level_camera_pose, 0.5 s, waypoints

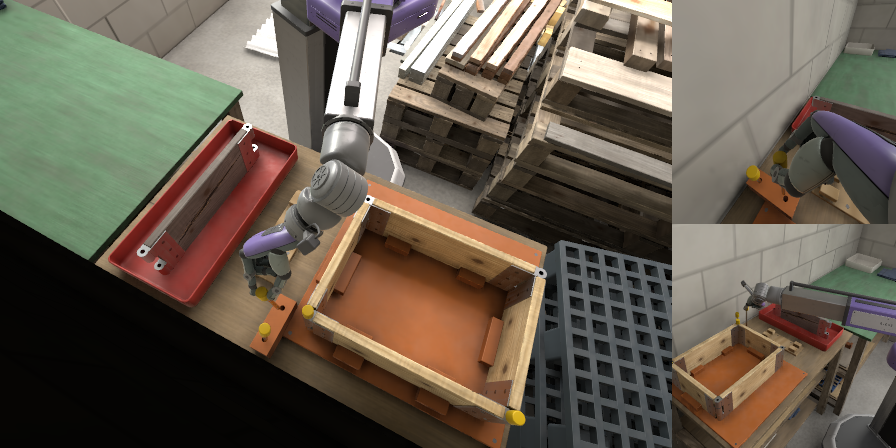R -107 570 168, -7 80 -60, -96 10 24, 0, tips 15 33 121, 16 65 123, 6 33 79, -8 30 72, -17 30 64. Base. Camera 745, 3 88 47, 100 -3 0
R473643292493580440404510524000t500500500i500500500m500500500r500500500l500500500 B500500500

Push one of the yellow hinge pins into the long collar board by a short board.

R476616297483576437403500526000t501508498i501492498m501498493r500499493l501500495
